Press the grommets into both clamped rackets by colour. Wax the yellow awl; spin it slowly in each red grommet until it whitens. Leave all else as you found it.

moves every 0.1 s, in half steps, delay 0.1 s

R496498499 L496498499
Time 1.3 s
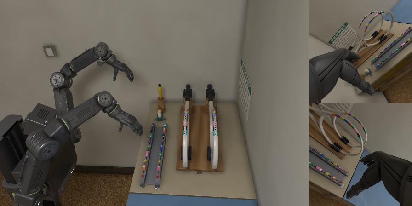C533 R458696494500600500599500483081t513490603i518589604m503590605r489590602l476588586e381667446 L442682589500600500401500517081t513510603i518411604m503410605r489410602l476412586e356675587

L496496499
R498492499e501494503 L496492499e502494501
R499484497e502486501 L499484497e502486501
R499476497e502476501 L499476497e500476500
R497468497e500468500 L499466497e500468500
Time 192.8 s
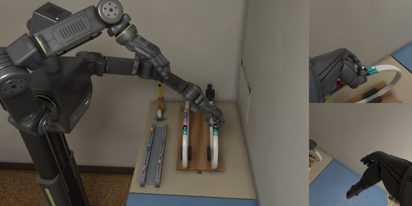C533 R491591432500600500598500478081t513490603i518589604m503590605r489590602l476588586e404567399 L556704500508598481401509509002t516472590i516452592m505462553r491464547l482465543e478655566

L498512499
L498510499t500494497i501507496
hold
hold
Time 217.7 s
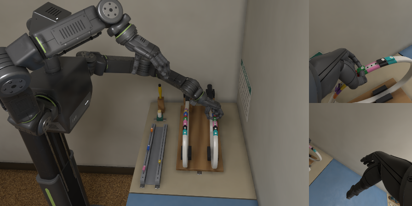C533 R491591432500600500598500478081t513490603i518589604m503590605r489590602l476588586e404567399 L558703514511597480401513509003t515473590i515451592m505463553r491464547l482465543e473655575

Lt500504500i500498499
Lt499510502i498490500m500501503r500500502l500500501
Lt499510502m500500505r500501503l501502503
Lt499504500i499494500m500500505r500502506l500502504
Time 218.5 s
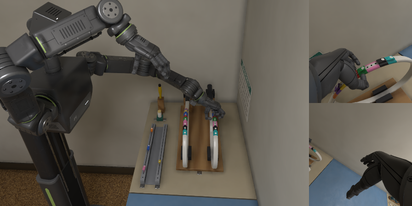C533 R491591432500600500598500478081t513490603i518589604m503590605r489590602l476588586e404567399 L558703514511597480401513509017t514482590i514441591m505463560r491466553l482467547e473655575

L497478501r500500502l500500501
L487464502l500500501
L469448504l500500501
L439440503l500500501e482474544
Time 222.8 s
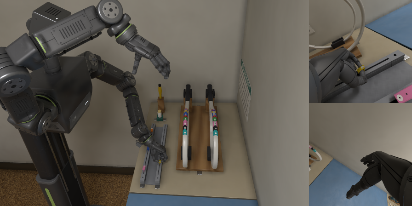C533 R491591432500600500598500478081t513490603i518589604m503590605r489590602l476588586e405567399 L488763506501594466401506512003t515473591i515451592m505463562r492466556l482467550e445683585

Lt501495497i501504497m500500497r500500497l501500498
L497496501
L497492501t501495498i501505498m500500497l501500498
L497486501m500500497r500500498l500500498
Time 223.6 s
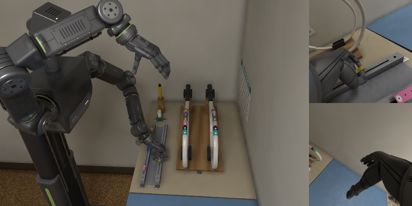C533 R491591432500600500598500478081t513490603i518589604m503590605r489590602l476588586e405567399 L487760506501594466401506512002t515473590i516452591m505463557r492466551l482467546e445681586

L508388514m500500498r500500498
L515364523
L519352528m500499498r500499498l500499499
L528348534
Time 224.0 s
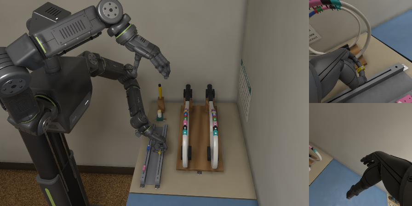C533 R491591432500600500598500478081t513490603i518589604m503590605r489590602l476588586e405567399 L489747507502594466401506511002t515472590i516452591m505463554r492466549l482467544e448673592

L536346536
L545350540e505402544
L555354542
L568362542i501505498r499499499l500499499
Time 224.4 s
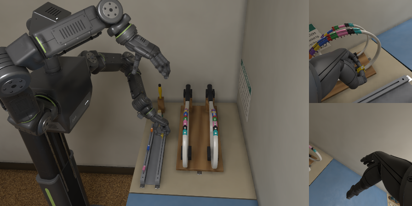C533 R491591432500600500598500478081t513490603i518589604m503590605r489590602l476588586e405567399 L493724513502594466401506511003t515472590i516452591m505462553r492465548l482466544e449659601

L582370545
L597382544
L611396545
L625414542
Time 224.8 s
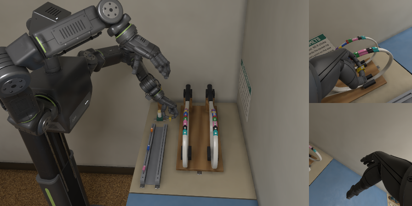C533 R491591432500600500598500478081t513490603i518589604m503590605r489590602l476588586e405567399 L507701521501594466401505512002t514472590i516452592m505462553r491465547l482465543e449646605

L637434539
L645456534
L651478530e566504448
L651502523
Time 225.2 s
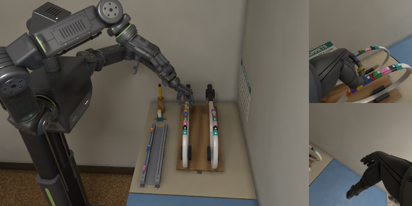C533 R491591432500600500598500478081t513490603i518589604m503590605r489590602l476588586e405567399 L528689527501594466401505512002t514472590i516452592m505462553r491465547l482465543e454644602

L649524516
L631542510t502495498r500499500
L600552505
L564550500
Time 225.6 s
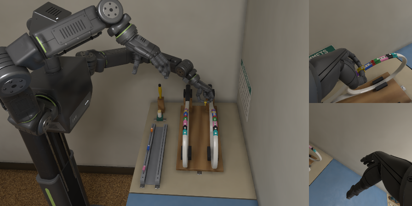C533 R491591432500600500598500478081t513490603i518589604m503590605r489590602l476588586e404567399 L551691530500594465401505512002t515472590i516452592m505462553r491464547l482465543e465646591

L532538499
hold
hold
hold
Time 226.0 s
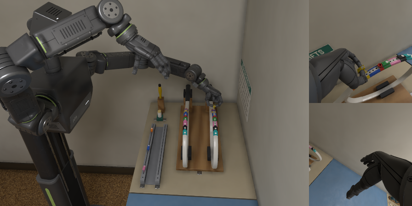C533 R491591432500600500598500478081t513490603i518589604m503590605r489590602l476588586e404567399 L560697530501594465401505512003t516473590i516452592m505462553r491464547l482465543e470649584

hold
hold
hold
hold
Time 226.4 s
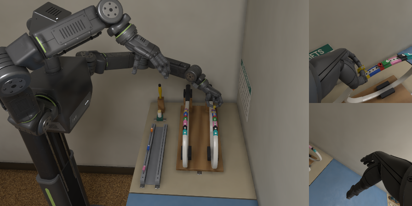C533 R491591432500600500598500478081t513490603i518589604m503590605r489590602l476588586e404567399 L560698531501594465401506512003t516473590i516452592m505462553r491464547l482465543e470650584

L496500499499498502500i501506497
L494506498499496504500t500494498
L494510498499494504500i501507496
L494512498
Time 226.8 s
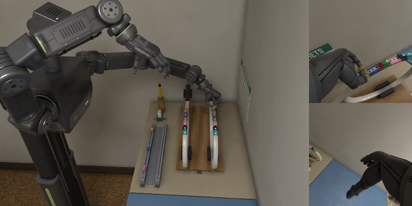C533 R491591432500600500598500478081t513490603i518589604m503590605r489590602l476588586e404567399 L560698530501594465401505511002t515473590i516453591m505462553r491464547l482465543e470650584

L496514499
L496514499
L496512499
hold
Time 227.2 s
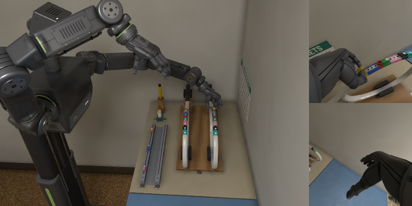C533 R491591432500600500598500478081t513490603i518589604m503590605r489590602l476588586e404567399 L559701530500594465400504509002t515473590i516453591m505462553r491464547l482465543e470651583

hold
hold
hold
hold
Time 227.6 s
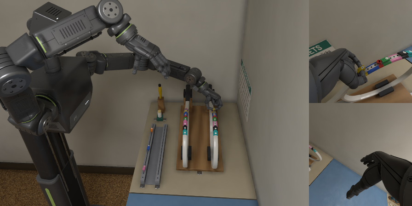C533 R491591432500600500598500478081t513490603i518589604m503590605r489590602l476588586e404567399 L559702530500594465400504509003t515473590i516453591m505462553r491464547l482465543e470651583

hold
L498500499
L498504499
L496508499
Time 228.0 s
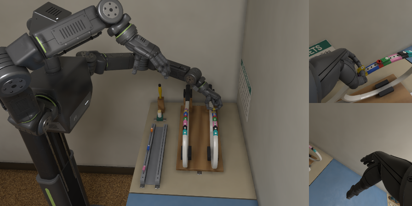C533 R491591432500600500598500478081t513490603i518589604m503590605r489590602l476588586e404567399 L559702530500594465400504509003t515473590i516453591m505462553r491464547l482465543e470651583

L496510499t501493498i500506498
L496512499
L496512499
L496510499
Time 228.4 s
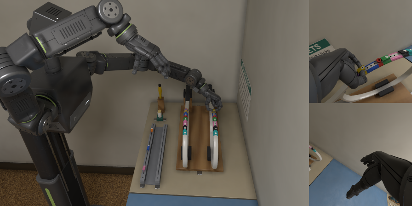C533 R491591432500600500598500478081t513490603i518589604m503590605r489590602l476588586e404567399 L560704530500594465400504509002t515472591i515453592m505462553r491464547l482465543e470652583

hold
hold
hold
L498498499
hold
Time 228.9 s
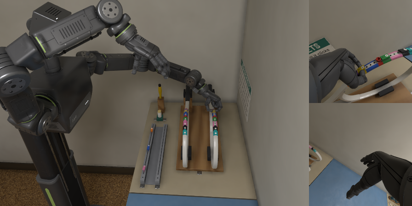C533 R490591432500600500598500478081t513490603i518589604m503590605r489590602l476588586e404567399 L559704530500594465400504509002t515472591i515453592m505462553r491464547l482465543e470652583

hold
hold
hold
hold
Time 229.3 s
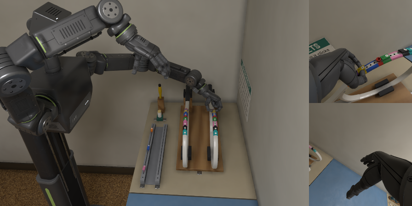C533 R491591432500600500598500478081t513490603i518589604m503590605r489590602l476588586e404567399 L560704530500594465400504509002t515472591i515453592m505462553r491464547l482465543e470652583

Lt501497499i501504498
Lt500499500i500501500
Lt500501500i500499500
Lt500502500i500498500
